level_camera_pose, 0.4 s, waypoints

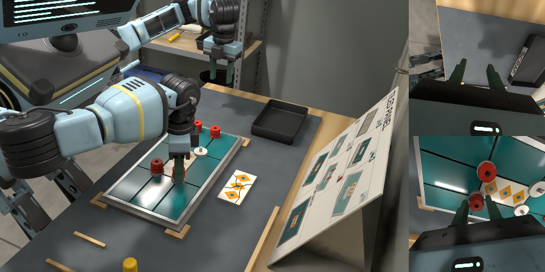R -39 601 751, 0 100 0, -8 0 100, 39. L 74 544 1158, 1 100 0, 86 -1 -51, 47. Base. Camera 666, 2 55 83, 100 -4 0
R490650438500600500492500600039 L518636540501600500586499449047 B500500500

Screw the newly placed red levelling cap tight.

R491650438500600500413500550039 L518636540501600500587499450047 B500501500
